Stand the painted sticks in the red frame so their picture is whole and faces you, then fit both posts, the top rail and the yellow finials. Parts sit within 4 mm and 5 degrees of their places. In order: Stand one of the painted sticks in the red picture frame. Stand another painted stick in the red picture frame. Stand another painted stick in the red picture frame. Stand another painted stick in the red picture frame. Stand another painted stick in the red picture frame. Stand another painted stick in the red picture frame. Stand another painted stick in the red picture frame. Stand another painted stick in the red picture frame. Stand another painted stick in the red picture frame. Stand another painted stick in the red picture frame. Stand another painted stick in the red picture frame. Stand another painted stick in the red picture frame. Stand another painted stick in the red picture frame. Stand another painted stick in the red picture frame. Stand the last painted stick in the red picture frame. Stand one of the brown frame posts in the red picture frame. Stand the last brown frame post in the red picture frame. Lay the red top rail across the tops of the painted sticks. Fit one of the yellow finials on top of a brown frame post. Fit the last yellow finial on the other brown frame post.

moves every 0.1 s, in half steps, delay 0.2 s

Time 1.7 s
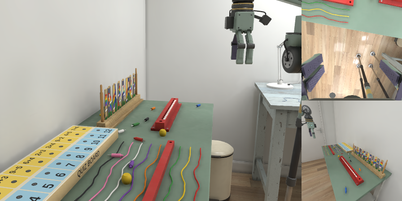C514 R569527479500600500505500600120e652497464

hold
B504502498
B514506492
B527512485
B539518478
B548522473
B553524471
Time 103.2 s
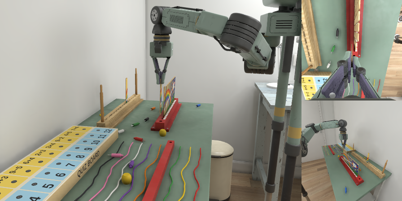C514 R512551539499600500598501479002e566505467

hold
hold
R501510503
R500522504
R500530504499500502500
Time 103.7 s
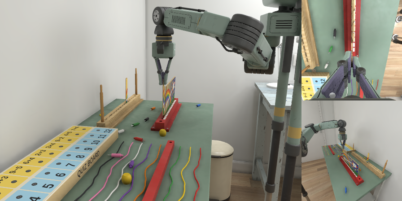C514 R513552538500600500598500479002e566506467

R502532501501500503500
R505530498502500505500e514512489
R507522499502500505500
R504510500
R502504501
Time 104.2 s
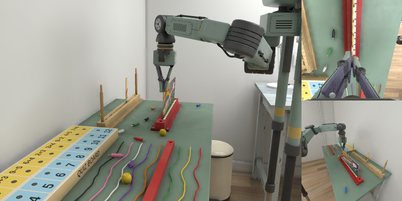C514 R514559539497600501598503479002e567509465

hold
hold
R500500500500500500510
R500500500500500500509
hold
hold
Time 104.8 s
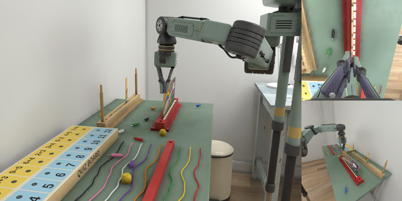C514 R514560539497600501598503479007e568510465

R500498500500500500510
R500482500
R500466500
R494456508
R484454521
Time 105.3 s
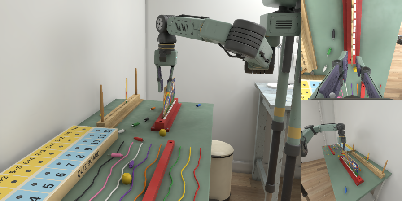C514 R514558539497600501598503479022e568509465

R464470549e450470541
R447490572e428474557
R438500586499500497500e415482571
R435500589e416488578
R435500589e423494581
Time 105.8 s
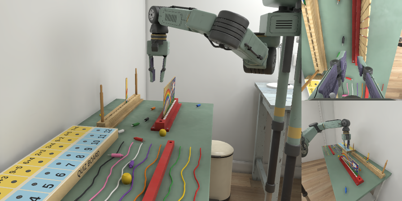C514 R505550551498600501598503479025e558503473

R434500591e429494586
R434500591500500500500e434498591
R434500591e439502595
R433500593e446504598
R432500590500500500500e453506602
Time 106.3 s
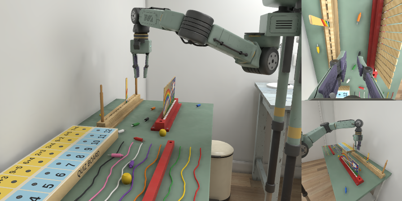C514 R488550575500600500598500479025e537501496

R437502585e460508601
R446508574e470512590
R461526550e480518559
R479544528e486526526
R491550511e492524503
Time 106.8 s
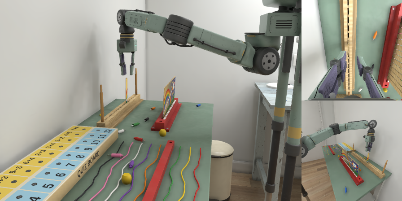C514 R472551598501600500598499479025e525503524

R497540501e497516492
R500524500
hold
hold
hold
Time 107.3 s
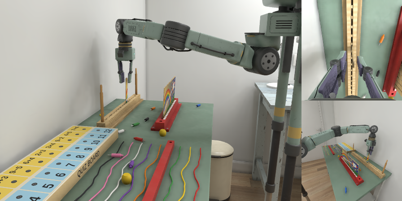C514 R470560600500600500598500479025e523508527

R499500497500500500475
hold
R500500500
hold
hold
hold
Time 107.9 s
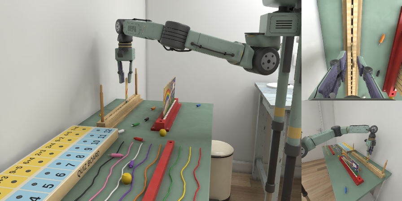C514 R470560600500600500598500479025e523508527

hold
hold
hold
hold
hold
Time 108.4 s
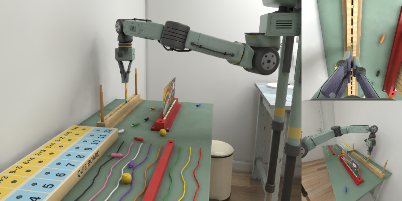C514 R470560600500600500598500479002e523508527

hold
R500490500
R500476500
R503460499
R508452497
R524458487
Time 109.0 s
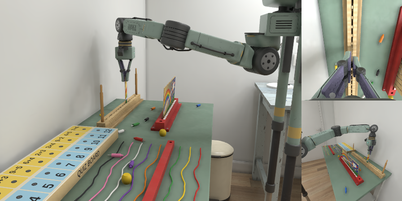C514 R470558600500600500598500479002e523507527

R545476468e518478451
R554492445e526482424
R551498422e533490409
R546500405e540496404
R541500400e546500405
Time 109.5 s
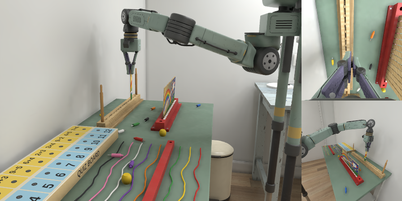C514 R478549593499600500598501479002e527502518

R541502400e551502409
R541502400e555502413
R540502399e560504418
R539502401e562508423
R539502401e567510425
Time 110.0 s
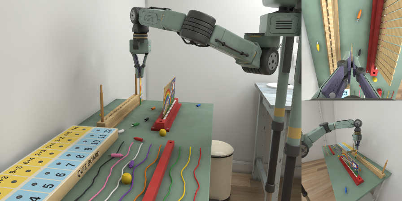C514 R490550567499600500598501479002e540501492

R540502399e572512430
R546502409e573512437
R558504421e575512442
R561506444e567510454
R549508470e550508468
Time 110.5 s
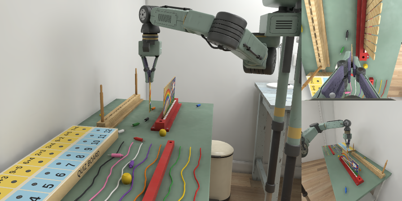C514 R501550541499600500598501479002e559504472

R532506488
hold
hold
hold
R500510504
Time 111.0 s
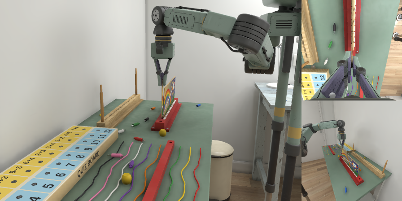C514 R512551533500600500598500479002e570506465

R501522507
R500530504
R502534501501500503500
R505530498502500505500
R507524499502500505500e516510490
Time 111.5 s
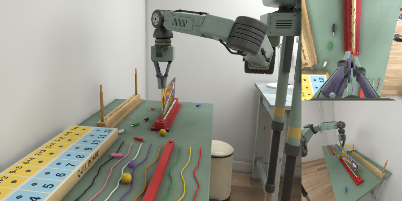C514 R512555534500600500598500479002e569508465

R504514500
hold
hold
R500500500500500500523
hold
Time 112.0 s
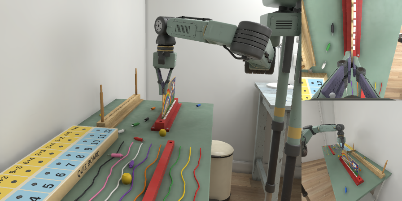C514 R513560533497600501598503479002e571510463

hold
hold
hold
hold
R500492500
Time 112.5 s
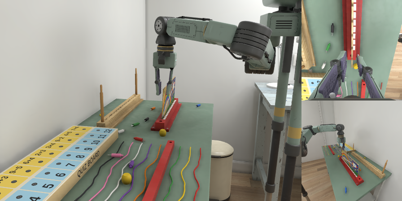C514 R513560533497600501598503479029e571510463

R500476500
R499460502
R498448508
R491452529e479466521
R482472558e455466536
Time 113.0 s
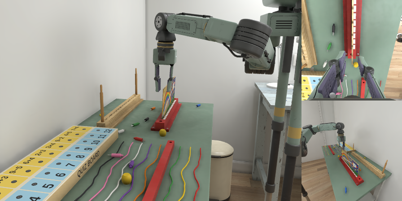C514 R513556534497600501598503479029e571508463

R476490581e434474549
R471496597e422480559
R471496601e423478568
R470494603500500500500e426480574
R470494603e430482580
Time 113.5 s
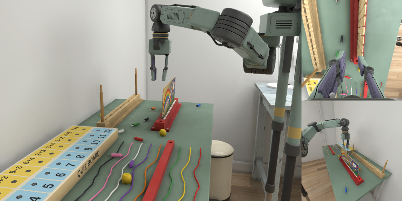C514 R508549550497600501598503479029e558501474

R470496603e436486583
R470496603500500500500e438492586
R470496603e438510588
R469496600e439524589
R468496602503500499500e448518593
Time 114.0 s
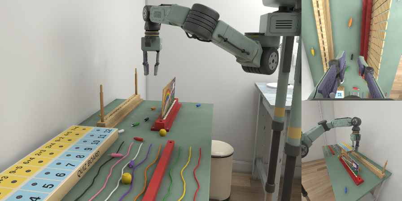C514 R500547578498600500598502479029e539497497

R468496602e461504599
R471496601e469502600
R471496601e475504603
R470496603500500500500e481504608
R469498600e488506611
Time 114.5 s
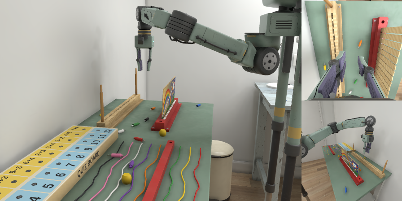C514 R492546606499600500598501479029e526500523

R468498602e498506614
R469498600
R469496596
R476510577502502501500
R483530552
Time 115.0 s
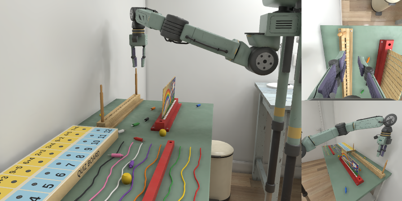C514 R484545634500600500598500479029e524502555

R487550527
R493564510e491524496
R497564501
R499550497
R501532498
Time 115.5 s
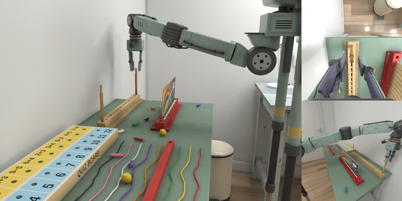C514 R480554647500600500598500478029e526508570

hold
hold
hold
hold
R500500500500500500471
